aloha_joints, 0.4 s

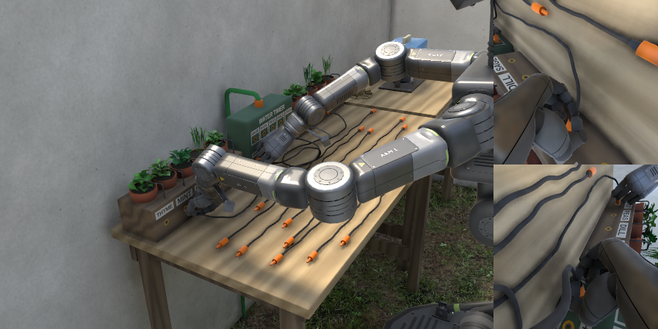R joints 97 5 -114 66 79 -21 -32, 640 100 828, 66 -3 -75, -5 99 -9, 0, tips 19 36 105, 19 52 107, 7 44 69, -10 40 61, -21 39 55. L joints 73 55 -64 62 95 -59 -117, 642 446 832, 66 28 -70, 6 91 42, 0, tips 19 -36 105, 20 -53 107, 7 -44 70, -10 -40 63, -21 -39 56. Torso joints 228. Base. Camera -139 1270 1524, 52 -73 -44, -83 -56 -6
[1.267, 0.958, -1.124, 1.076, 1.662, -1.023, -2.043, 0.00, 0.019, -0.036, 0.105, 0.020, -0.053, 0.107, 0.007, -0.044, 0.070, -0.010, -0.040, 0.063, -0.021, -0.039, 0.056, 1.689, 0.080, -1.994, 1.155, 1.377, -0.364, -0.566, 0.00, 0.019, 0.036, 0.105, 0.019, 0.052, 0.107, 0.007, 0.044, 0.069, -0.010, 0.040, 0.061, -0.021, 0.039, 0.055, 0.228, 0.000, 0.000, 0.000]

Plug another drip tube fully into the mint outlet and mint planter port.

[1.314, 0.896, -1.160, 0.975, 1.682, -1.023, -2.085, 0.00, 0.018, -0.046, 0.100, 0.021, -0.043, 0.101, 0.007, -0.044, 0.066, -0.009, -0.040, 0.059, -0.021, -0.040, 0.054, 1.658, 0.068, -1.957, 1.059, 1.513, -0.374, -0.754, 0.00, 0.019, 0.047, 0.100, 0.021, 0.042, 0.101, 0.007, 0.044, 0.065, -0.010, 0.041, 0.057, -0.021, 0.040, 0.053, 0.228, 0.000, 0.000, 0.000]
